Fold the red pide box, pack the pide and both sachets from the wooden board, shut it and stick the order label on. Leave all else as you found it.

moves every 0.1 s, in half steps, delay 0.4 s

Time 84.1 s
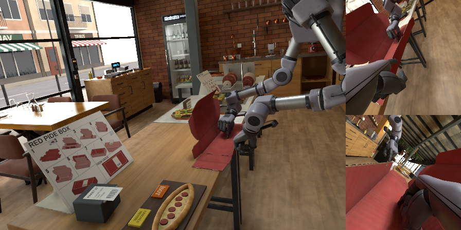C516 R562632578475589462452454425000t521544580i521550625m505543574r489540566l473537559e641557583 L567623488503599487526487404000t533422594i530356596m505460564r489462559l473464554e639545437

L463516520498502500500
L461502522500504500500
R510532492 L457494520500504500500
L455490522500504500500i500500501
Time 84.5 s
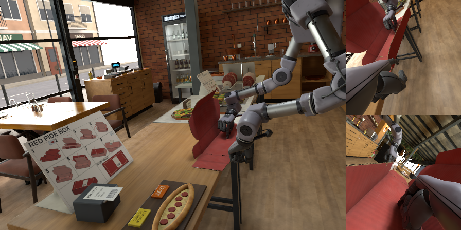C516 R562632578476589461453454425000t521544580i521550625m505543574r489540566l473537559e641556583 L559629478505598482522481404000t533422594i530356596m505460564r489462559l473464554e627543429

L457490532500508500500
L462490546500514500500
L470492557500520500500i500497496
L479494563500524500500i501496494
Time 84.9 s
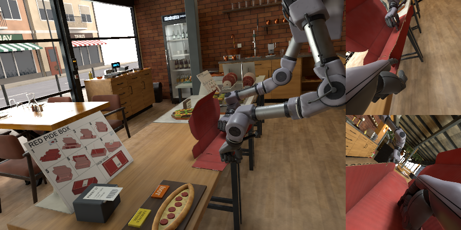C516 R562632578476589461453454425000t521544580i521550625m505543574r489540566l473537559e641556583 L551630483504598482519481404000t533422594i530357597m505460564r489462559l473464554e620549436

L495498564500526500500
L509500566500530502500i501496494
L530504555498528500500i500499497
L544506538498522500500i500501501
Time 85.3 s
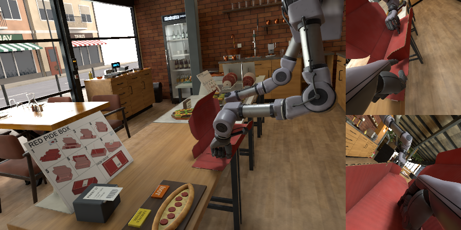C516 R562632578476589461453454425000t521544580i521550626m505543574r489540566l473537559e641556583 L543628493502598481508481402000t533422594i530357598m505460564r489462559l473464554e613554446

L539506520500514500500i499504505
L520504505i499504506
Li499504506
Ri500499499 L500500494i499504506
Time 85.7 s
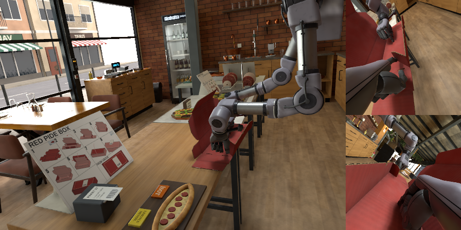C516 R562632578476589461453454425000t521544580i521550626m505543574r489540566l473537559e641556583 L546628506498598481489481403000t533422594i531354593m505460564r489462559l473464554e613559461

L481498481498496500500
L456494462498488500500i500501501
Ri500498499 L453486434500480500500i501496494
L468476413500478500500i501495494
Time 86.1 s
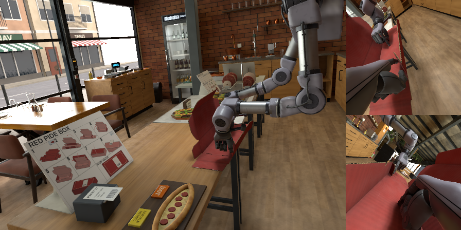C516 R562632578476589461453454425000t521544580i521551626m505543574r489540566l473537559e641556583 L549629508497598482485481403000t533422594i530358599m505460564r489462559l473464554e617560465

L474470403500490498500
Ri500498499 L462470410500508500500i501495494
L441474434500518500500
L427484467500516500500i500498497
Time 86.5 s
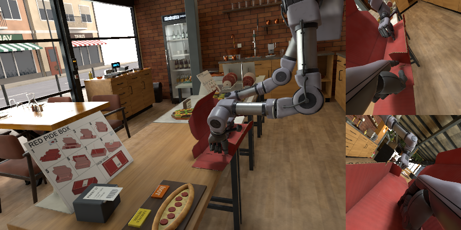C516 R562632578476589461453454425000t521544580i521551626m505543574r489540566l473537559e641556583 L542627500499598481494481402000t533422594i530360601m505460564r489462559l473464554e611558458

L410492502500510500500
L405500522500506500500i500501502
L403504532500504500500i500502502
L403504534500504500500
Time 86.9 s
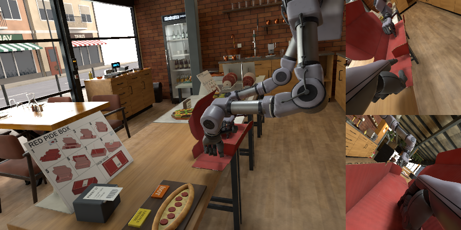C516 R562632578476589461453454425000t521544580i521550625m505543574r489540566l473537559e641556583 L532621484498598481490481402000t533422594i531354594m505460564r489462559l473464554e602550439

L431502525i500499498
L470500509498502500500i501496494
Li501495494
hold
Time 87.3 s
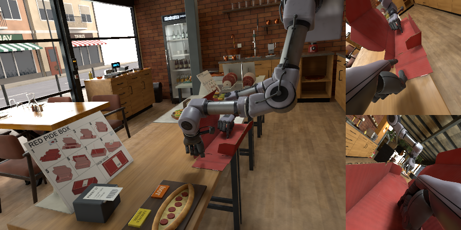C516 R562632578476589461453454425000t521544580i521550625m505543574r489540566l473537559e641556583 L512621489498598482485482403000t533422594i530357598m505460564r489462559l473464554e585551452

Ri500499499
Li500500499
L504500494i500501501
L504502492i500502502
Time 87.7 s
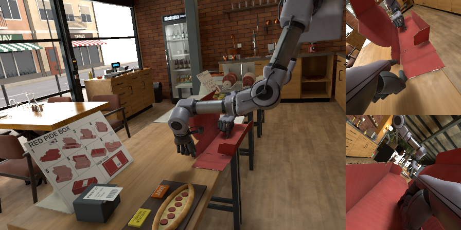C516 R562632578476589461453454425000t521544580i521550625m505543574r489540566l473537559e641556583 L506621492498598481484481403000t533422594i530356596m505460564r489462559l473464554e576550461

L504502492i500502502
hold
Li500501501
hold
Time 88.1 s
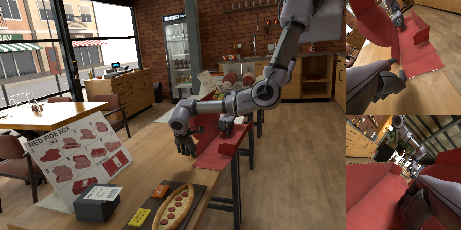C516 R562632578476589461453454425000t521544580i521550625m505543574r489540566l473537559e641556583 L506621491497598481484481403000t533422594i531355595m505460564r489462559l473464554e576550461

L500502498
R512528492i500499500 L473512513
R516524489 L441524536
L452532560
Ri500497498 L495536566
Ri500496498 L534536539
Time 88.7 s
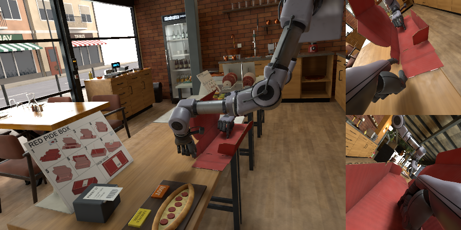C516 R562632578476589461453454425000t521544580i521550625m505543574r489540566l473537559e641556583 L506621491497598481484481403000t533422594i530357597m505460564r489462559l473464554e576550460

Ri500497498 L548526506
Ri499493497 L553514480
Ri499493498 L553502474
Ri499493498 L553494476
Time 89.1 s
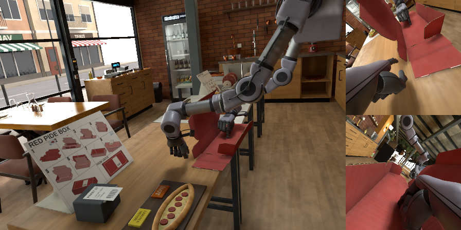C516 R562631578475589462452455425000t521544580i521551626m505543574r489540566l473537559e642557582 L498627502498598482484482403000t533422594i530357597m505460564r489462559l473464554e566548476

Ri499493498 L557490482500498500500
Ri499492497 L564492493500496500500i500501501
L568494507500492500500i500501502
Ri499492497 L569496523500488498500i500502503
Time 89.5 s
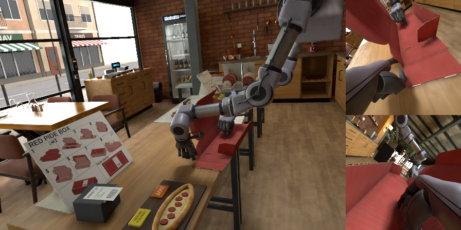C516 R562631578475589462452454425000t521544580i521551625m505543574r489540566l473537559e642557582 L507630502497598481484481403000t533422594i530357597m505460564r489462559l473464554e576552472

L564498535500486498500
Ri499492497 L550500548500486498500i500499499
L538504556500490500500i500497496
Ri499491497 L517506563500494500500i501495493
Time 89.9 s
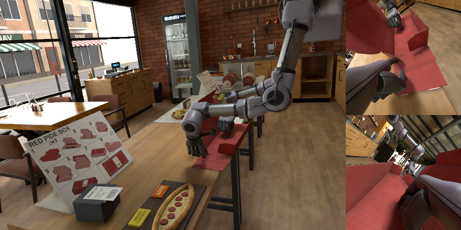C516 R562631578475589462452454425000t521544580i521550625m505543574r489540566l473537559e642557582 L519628501497598481488481403000t533422594i530358598m505460564r489462559l473464554e589556464

L500508558
L494506540i501495493
Ri499493497
L504502496i500499499
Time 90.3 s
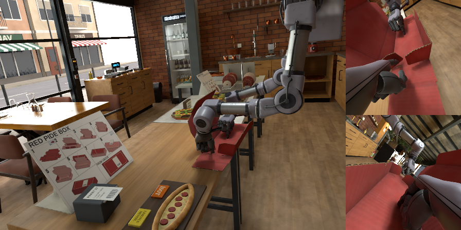C516 R562631578475589462452454425000t521544580i521549625m505543574r489540566l473537559e642557582 L529627510499598481497481402000t533422594i530359600m505460564r489462559l473464554e600560469

L505502486i500502504
L508498464i499504506
L511494435i499505507
L490486416500502500500i499508509
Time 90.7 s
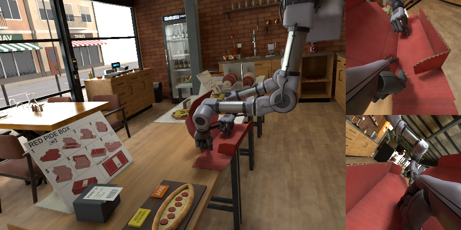C516 R562631577475589462452454425000t521544580i520548625m505543574r489540566l473537559e642557582 L528628519500598481498481402000t533422594i531354592m505460564r489462559l473464554e599560478

L464480411500506500500i500503503
L458478406506502500500i500498498
L476484399512494497500
Ri500495498 L505496392516486499500i500497496
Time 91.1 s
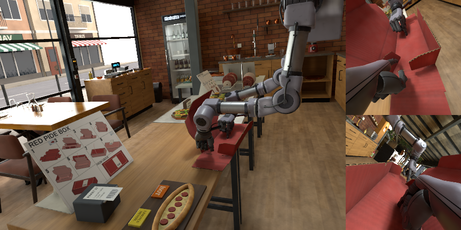C516 R562631577475589462452454425000t521544580i520547624m505543574r489540566l473537559e642557582 L529627513499598481498481402000t533422594i530357598m505460564r489462559l473464554e600560471

L530506405520482501500i500498498
L561520417522478501500i500499499
L579530425524474501500
Ri500496498 L591538430526472503500
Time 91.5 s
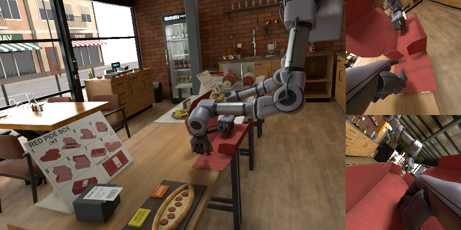C516 R562631577475589462452454425000t521544580i520547624m505543574r489540566l473537559e642557582 L522623494499599485497485401000t533422594i530358598m505460564r489462559l473464554e593554451

L591538434526474503500i500499499
L564526453518482501500i500499498
Ri500497499 L529512477
L508504498502498500500i500499498
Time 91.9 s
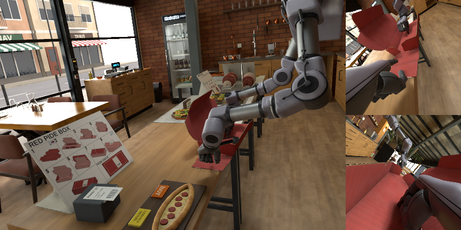C516 R562631577475589462452454425000t521544580i520547624m505543574r489540566l473537559e642557582 L531626477500600499512499401000t533422594i530356597m505460564r489462559l473464554e600542427

Ri500498499 Li500497496
hold
Ri500497499
Ri500498499
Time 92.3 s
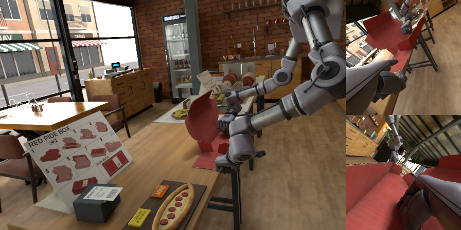C516 R562631577475589462452454425000t521544580i520547624m505543574r489540566l473537559e642557582 L543631468497599512525512404000t533422594i530357598m505460564r489462559l473464554e606533417

hold
Ri500498499 L506500498
Ri500499499
hold
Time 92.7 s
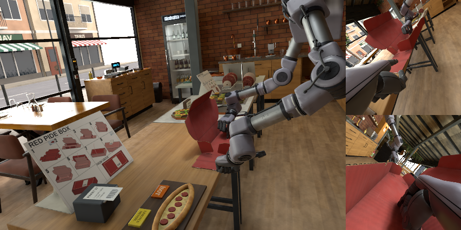C516 R562631578475589462452455425000t521544580i520548625m505543574r489540566l473537559e642557582 L543631468497599512525512404000t533422594i530356596m505460564r489462559l473464554e606534417

hold
Ri500500499 L535524484508490504500
L563550475518480505500
L565574475522478505500
Ri500501500 L534578491520484507500
L503572512518492507500
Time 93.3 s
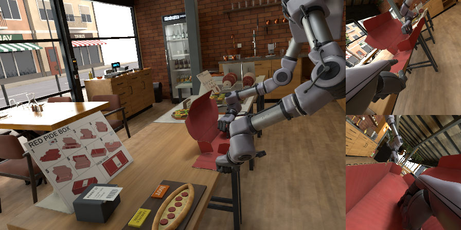C516 R562632578475589462452455425000t521544580i521548625m505543574r489540566l473537559e642557582 L543631468497599512525512404000t533422594i530356596m505460564r489462559l473464554e606534417

L483552527512498505500
L470526537
R516524491 L471496535500504500500
L475462523498510498500
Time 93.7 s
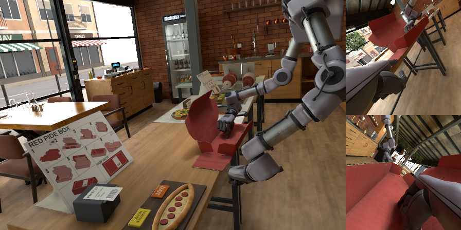C516 R562632578475589462452455425000t521544580i521549625m505543574r489540566l473537559e642557582 L553644466490596524537526411000t533422594i530356596m505460564r489462559l473464554e610539422

Ri500501500 L482434511496516498500
L488420508492522498500i501496494
L491418516490526496500
L493420526488528497500i501496494
